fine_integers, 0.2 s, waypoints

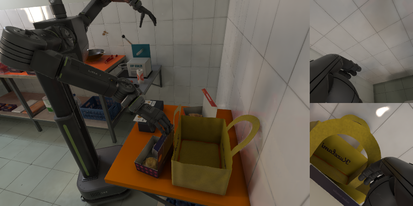R 432 -567 209, 16 -12 -98, 79 -57 20, 54, tips 12 6 105, 18 72 106, 3 73 105, -10 73 102, -23 75 91. L 523 161 481, 0 0 -100, -100 0 0, 81, tips 13 10 103, 18 -89 104, 3 -90 105, -11 -90 102, -24 -88 86. Base. Camera 357 -1030 622, 12 84 -53, 98 -19 -8
43150,-56704,20858,26350,13463,1409,5390,1225,609,10490,1764,7222,10567,340,7297,10530,-1040,7328,10225,-2307,7467,9142,52259,16059,48085,22221,-22193,-33,8060,1263,1034,10330,1774,-8905,10425,332,-8955,10524,-1055,-9011,10210,-2367,-8788,8574,0,0,0

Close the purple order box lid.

43050,-57687,19850,26398,13111,1400,5408,1219,582,10489,1761,7238,10567,341,7280,10483,-1045,7360,10226,-2347,7432,9137,52263,16040,48085,22218,-22188,-23,8060,1263,1034,10330,1774,-8905,10425,332,-8955,10524,-1055,-9011,10210,-2367,-8788,8574,-5,12,3
